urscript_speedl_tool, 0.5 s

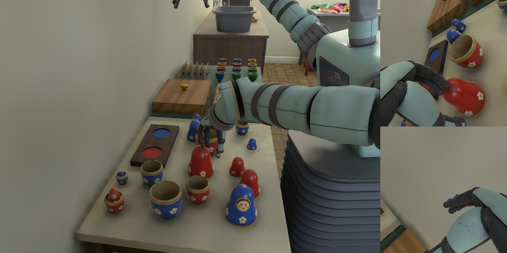R 3 103 979, 0 100 0, -100 0 1, 81, tips 13 -10 103, 18 89 104, 3 90 105. L 48 401 601, -2 100 0, 51 1 -86, 45, tips 13 -10 104, 20 -68 105, 6 -68 105. Base. Camera 508, -1 49 87, 100 1 0

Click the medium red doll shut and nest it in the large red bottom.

speedl(in_tool([0.000, 0.000, 0.000, 0.00, 0.00, 0.00]), a=5) # right
rq_move(0) # right
set_thumb([0.000, 0.000, 0.000]) # right
set_index([0.000, 0.000, 0.000]) # right
set_middle([0.000, 0.000, 0.000]) # right
speedl(in_tool([0.151, 0.015, 0.047, -0.01, 0.01, 0.15]), a=5) # left
rq_move(113) # left
set_thumb([0.000, 0.000, 0.000]) # left
set_index([0.000, 0.000, 0.000]) # left
set_middle([0.000, 0.000, 0.000]) # left
set_base([0.000, 0.000, 0.000])
